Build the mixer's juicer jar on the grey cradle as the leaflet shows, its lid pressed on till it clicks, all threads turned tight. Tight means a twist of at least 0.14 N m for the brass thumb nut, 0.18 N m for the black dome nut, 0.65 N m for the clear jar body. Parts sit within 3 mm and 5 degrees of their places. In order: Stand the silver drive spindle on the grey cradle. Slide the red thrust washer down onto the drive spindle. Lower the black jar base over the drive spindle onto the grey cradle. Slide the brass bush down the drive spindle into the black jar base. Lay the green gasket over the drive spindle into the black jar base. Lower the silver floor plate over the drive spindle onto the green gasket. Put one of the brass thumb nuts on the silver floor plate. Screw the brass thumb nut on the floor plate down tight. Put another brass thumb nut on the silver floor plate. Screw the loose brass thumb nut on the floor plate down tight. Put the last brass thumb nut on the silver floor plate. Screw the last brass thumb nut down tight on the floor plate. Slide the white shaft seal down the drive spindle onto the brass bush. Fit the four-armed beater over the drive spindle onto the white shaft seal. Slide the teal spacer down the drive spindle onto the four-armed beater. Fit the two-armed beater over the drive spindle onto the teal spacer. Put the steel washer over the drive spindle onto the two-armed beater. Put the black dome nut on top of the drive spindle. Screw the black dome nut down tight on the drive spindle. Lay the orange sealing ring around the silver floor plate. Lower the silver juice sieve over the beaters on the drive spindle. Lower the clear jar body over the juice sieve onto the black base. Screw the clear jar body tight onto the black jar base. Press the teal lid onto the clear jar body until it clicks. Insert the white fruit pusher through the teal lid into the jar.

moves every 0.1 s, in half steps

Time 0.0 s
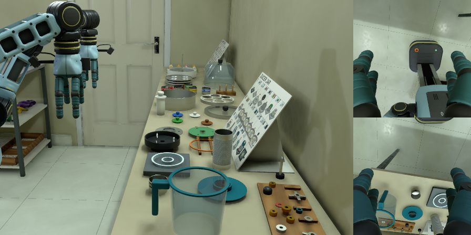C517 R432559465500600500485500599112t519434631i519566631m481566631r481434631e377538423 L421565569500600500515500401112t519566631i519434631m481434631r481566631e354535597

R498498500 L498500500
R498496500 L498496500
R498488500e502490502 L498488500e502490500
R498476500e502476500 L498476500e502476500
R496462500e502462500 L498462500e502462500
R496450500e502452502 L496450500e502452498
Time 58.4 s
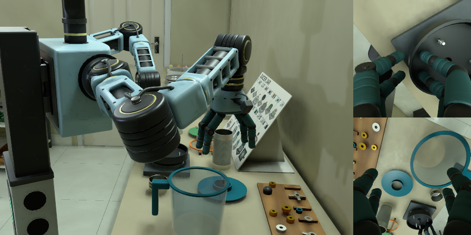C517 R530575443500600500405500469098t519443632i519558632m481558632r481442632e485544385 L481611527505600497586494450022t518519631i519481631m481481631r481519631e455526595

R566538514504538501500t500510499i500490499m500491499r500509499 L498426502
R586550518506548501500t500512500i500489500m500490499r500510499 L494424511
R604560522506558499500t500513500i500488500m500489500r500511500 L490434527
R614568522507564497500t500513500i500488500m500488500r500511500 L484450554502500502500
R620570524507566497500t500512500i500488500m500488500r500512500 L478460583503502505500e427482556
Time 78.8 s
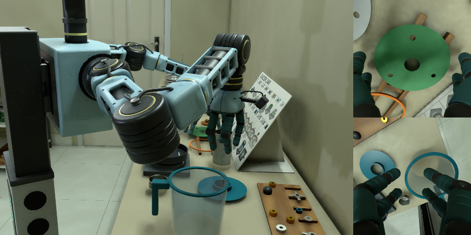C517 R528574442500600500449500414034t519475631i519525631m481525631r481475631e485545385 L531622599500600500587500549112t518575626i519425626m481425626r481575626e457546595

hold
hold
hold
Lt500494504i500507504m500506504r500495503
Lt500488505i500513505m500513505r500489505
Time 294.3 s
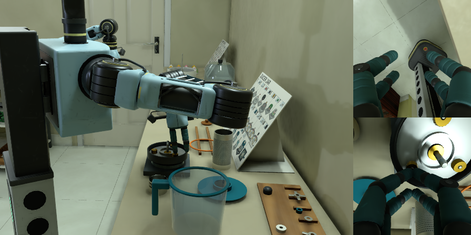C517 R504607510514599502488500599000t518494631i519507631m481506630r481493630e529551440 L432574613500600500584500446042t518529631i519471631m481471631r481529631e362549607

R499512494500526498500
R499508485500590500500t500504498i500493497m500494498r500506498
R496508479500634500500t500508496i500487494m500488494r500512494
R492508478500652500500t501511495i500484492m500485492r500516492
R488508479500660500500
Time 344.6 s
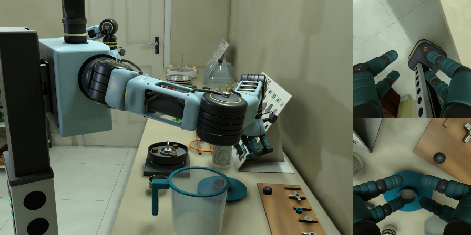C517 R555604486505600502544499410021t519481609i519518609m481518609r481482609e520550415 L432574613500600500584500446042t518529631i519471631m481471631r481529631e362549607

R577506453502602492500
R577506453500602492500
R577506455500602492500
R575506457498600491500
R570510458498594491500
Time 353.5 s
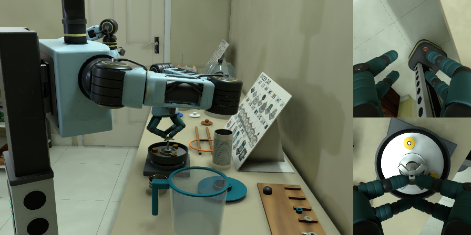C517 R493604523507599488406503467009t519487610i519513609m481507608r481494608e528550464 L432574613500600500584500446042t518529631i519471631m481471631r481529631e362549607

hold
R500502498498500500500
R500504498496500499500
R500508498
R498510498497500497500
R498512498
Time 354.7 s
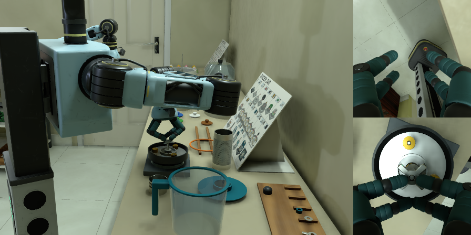C517 R493607523508599486406503467009t519487610i519513609m481507608r481494608e527551465 L432574613500600500584500446042t518529631i519471631m481471631r481529631e362549607

R499520496
R501528496
R500530498
R500528498t500502498
R498520498t500501499i500498499r500501499
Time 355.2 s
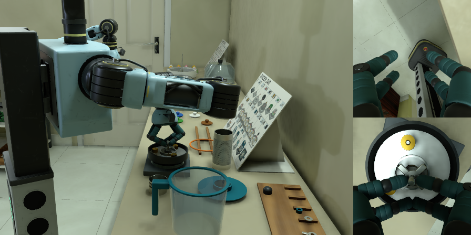C517 R493612523508599486406503467009t519487609i519513609m481507608r481494608e527554465 L432574613500600500584500446042t518529631i519471631m481471631r481529631e362549607

Ri500499500m500499500
Rt500499500i500501500m500501500r500499500
R498502498t500496500i500503500m500503500r500497500
Rt500494501i500506500m500506500r500495500
Rt500495500i500505500m500510500r500489500
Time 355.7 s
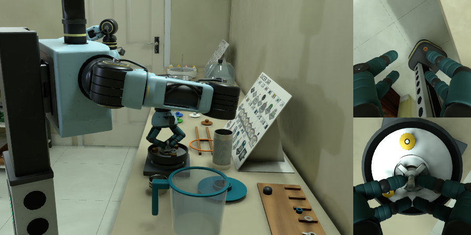C517 R493613523508599486406503467015t519484609i519515609m481509609r481491609e527554465 L432574613500600500584500446042t518529631i519471631m481471631r481529631e362549607

Rm500509500
hold
Rm500503500
hold
hold
R500480498
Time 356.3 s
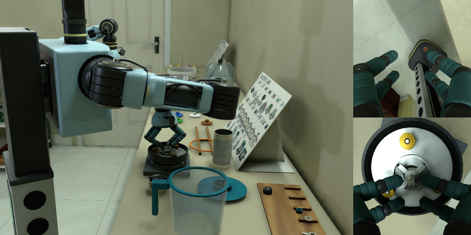C517 R493613523508599486406503467021t519481609i519519609m481518609r481482609e527554465 L432574613500600500584500446042t518529631i519471631m481471631r481529631e362549607

R500460498
R501440496
R503432495i500499500e507456495
R515442485500502500500t500502499i500497498m500497499r500503499e508460483
R530460474502504500500t500501500i500499500m500500501r500500501e510470461
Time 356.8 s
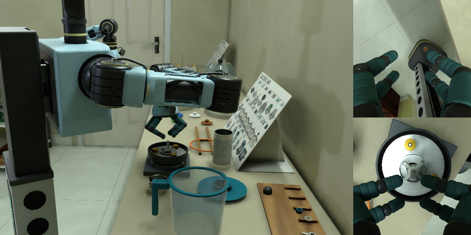C517 R493604523508599486406503466021t519481609i519518609m481518609r481481609e528548464 L432574613500600500584500446042t518529631i519471631m481471631r481529631e362549607

R555482454503506503500t500502499i500498499m500497499r500502499e514482425
R575494438505508503500t500500501i500501501m500500501r500500501e512492396
R594502424507510504500t500501500i500498499m500497499r500503499
R604504416507512504500t500503499i500495498m500495498r500505498
R611506411508514502500t500501500i500500501m500501500r500500501
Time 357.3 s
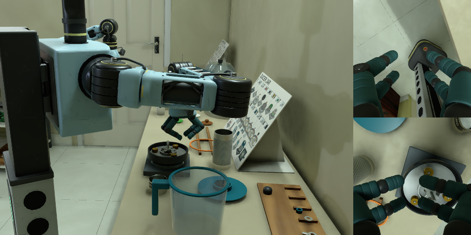C517 R509601511505599490404502472016t519484608i519516608m481515608r481485608e530546444 L432574613500600500584499446042t518529631i519471631m481471631r481529631e362549607

R614506408508514502500i500501501m500502501r500499501
R614508408508514502500
R614508408508512502500
R614506408508512502500
R614506408510514502500
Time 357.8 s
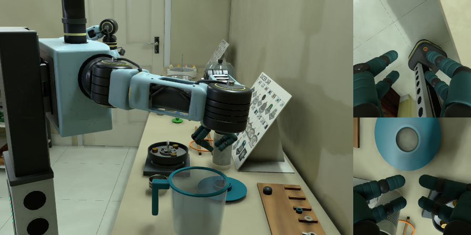C517 R532603493502600496402501481016t519484609i519516609m481516609r481484609e523546419 L432574613500600500584499446042t518529631i519471631m481471631r481529631e362549606

R614506408508514502500
R616508408508514500500
R616506408508514500500
R616508408508514500500
R613506410510514500500
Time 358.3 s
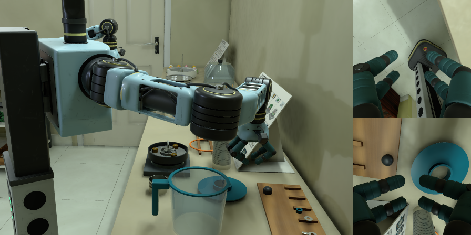C517 R555605475500600502400500491016t519484609i519516609m481516609r481484609e516545408 L432574613500600500584500446042t518529631i519471631m481471631r481529631e362549607

R613506410511514498500
R609510413509512498500e502496500
R602518417509512498500
R584534434506510499500
R564548450504508499500
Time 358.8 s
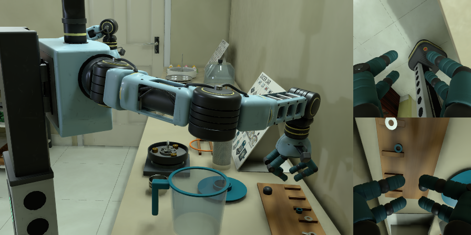C517 R577608458499600509400499499016t519484609i519516609m481516609r481484609e516545408 L433574613500600500584500446042t518529631i519471631m481471631r481529631e362549607

R539556471
R520554484
R505544495
R500530500
R498516500
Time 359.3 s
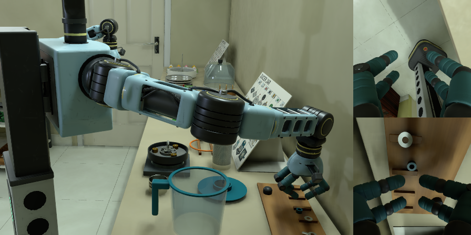C517 R582618454499599510400499501016t519484609i519516609m481516609r481484609e517548410 L433574613500600500584500446042t518529631i519471631m481471631r481529631e362549607

hold
R498502500
hold
hold
hold
R498512500
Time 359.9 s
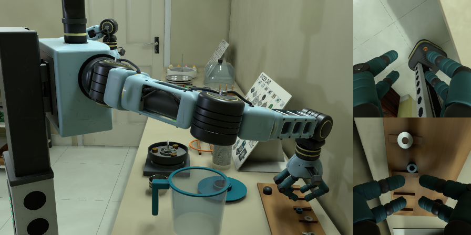C517 R582619454500600510400500501016t519484609i519516609m481516609r481484609e517549410 L433574613500600500584500446042t518529631i519471631m481471631r481529631e362549607

R498524500
R498534500
R498534500
R498528502
R498520500
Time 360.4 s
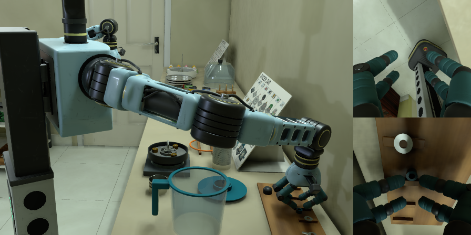C517 R582624454500600510400499501016t519484609i519516609m481516609r481484609e518550411 L433574613500600500584500446042t518529631i519471631m481471631r481529631e362549607

R498512500
hold
hold
hold
Rt500505500i500495500m500495500r500505500
hold
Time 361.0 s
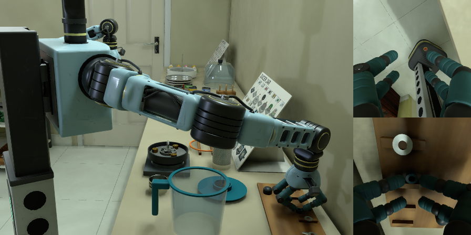C517 R582626454500600510400500501015t519485609i519516609m481516609r481485609e518551412 L433574613500600500584500446042t518529631i519471631m481471631r481529631e362549607

Rt500505500m500495500r500505500
Rt500505500i500495500m500495500r500505500
Rt500499500i500501500m500495500r500505500
Ri500501500m500495500r500505500
Rm500495500r500505500
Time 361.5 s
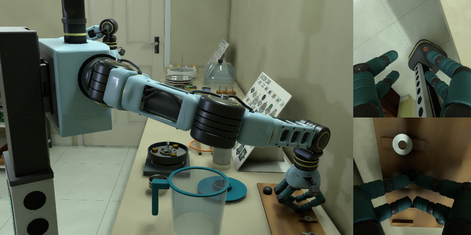C517 R582626454500600510400500501008t519488609i519512609m481508609r481492609e518551412 L432574613500600500584500446042t518529631i519471631m481471631r481529631e362549607

Rt500502499i500498499m500499499r500501499
Rt500504498i500495498m500498497r500502497
hold
R498496500
R500490500t500503499i500496498m500497498r500502498
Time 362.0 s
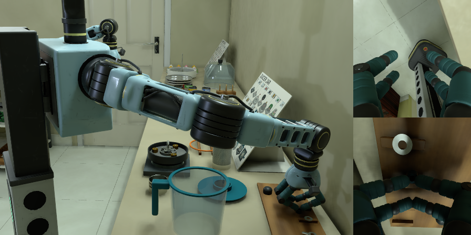C517 R582626454500600510400500501005t519490608i519511608m481507608r481494608e518551412 L432574613500600500584500446042t518529631i519471631m481471631r481529631e362549607

R500480500m500497498r500503498
R498472500t500504498i500494496m500496497
R498468500m500496497r500504497
R498470500
R498478500
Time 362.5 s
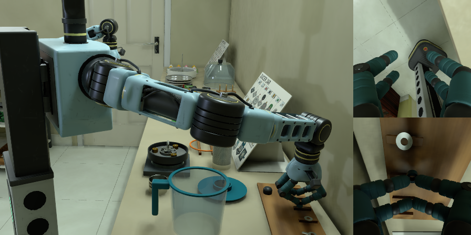C517 R582621454500600510400500501005t519490608i519511609m481506607r481494607e518549411 L432574613500600500584500446042t518529631i519471631m481471631r481529631e362549607

hold
hold
hold
hold
R498480500
R496460501
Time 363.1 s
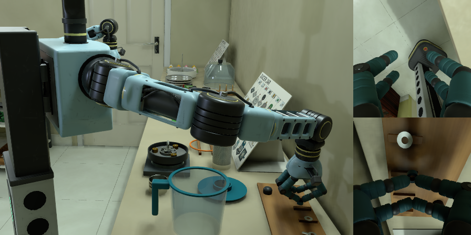C517 R582618455500600510400500501005t519490608i519511609m481506607r481494607e517549410 L433574613500600500584500446042t518529631i519471631m481471631r481529631e362549607

R489434506
R479416514
R459412530
R439422546
R417444564
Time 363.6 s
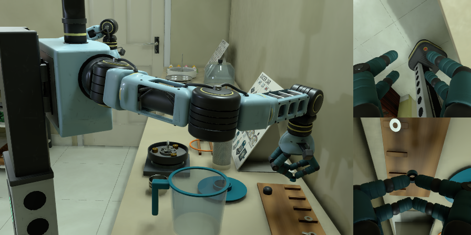C517 R575603460501600510400500501005t519490608i519511609m481506607r481494607e515545407 L432574613500600500584500446042t518529631i519471631m481471631r481529631e362549607

R402464577
R390480583498500502500
R385490586e502494500
R385494588e508496510
R385496590e516496520
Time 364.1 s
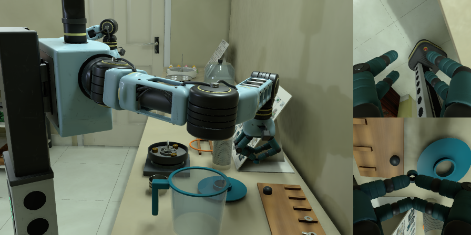C517 R554599477501600508400501502005t519490608i519511609m481506607r481494607e514544406 L432574613500600500584500446042t518529631i519471631m481471631r481529631e362549607

R385496590
R383496589
R383496588500500502500
R383496588
R385496588
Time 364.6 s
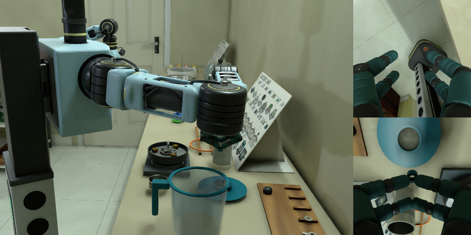C517 R531599495501600508400501502005t519490608i519511609m481506607r481494607e520544413 L432574613500600500584500446042t518529631i519471631m481471631r481529631e362549607

R385496588
R383496589e541504595
R383496588500500502500e539502606
R386496586e532502617
R390496583e525502622 Le498498500
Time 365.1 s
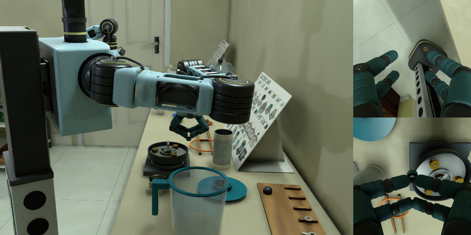C517 R508598513501600507400501502005t519490608i519511609m481506607r481494607e528545433 L432574613500600500584500446042t518529631i519471631m481471631r481529631e362548606

R403496573
R418500560
R440510542
R462522527500498502500
R479524512
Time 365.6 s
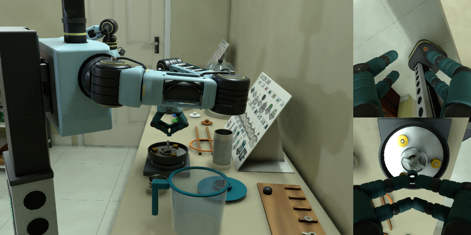C517 R495600523500600506400500502005t519490608i519511609m481506607r481494607e530546451 L432574613500600500584500446042t518529631i519471631m481471631r481529631e362549606

R491522504
R496514499
R498508498502500500500
hold
hold
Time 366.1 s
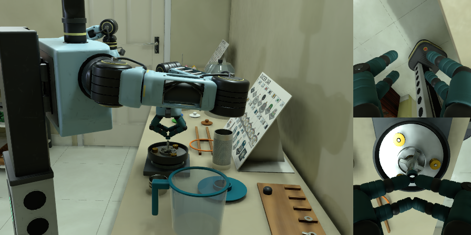C517 R494602524500600507400500501005t519490608i519511609m481506607r481494607e530548452 L432574613500600500584500446042t518529631i519471631m481471631r481529631e362549606

hold
hold
hold
R501498496
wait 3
R498506498500500502500
R498510498
R499514496
